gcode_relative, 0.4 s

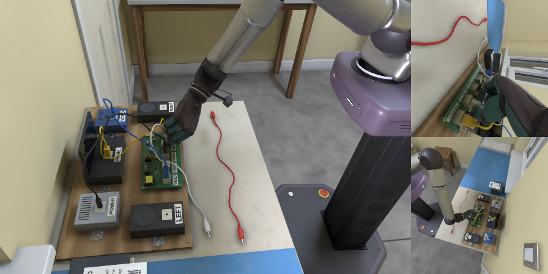R 608 45 62, 75 2 -66, -8 99 -6, 10, tips 15 29 124, 15 65 126, 7 43 74, -10 40 65, -22 40 59. Base. Camera 545 690 656, -5 -74 -68, -100 4 3

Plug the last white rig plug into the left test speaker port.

G91 G1 X-10.1 Y0.0 Z4.4 A0.6 B0.5 C-0.7 S10.6
M100 (little) 0.9 -1.0 -0.3
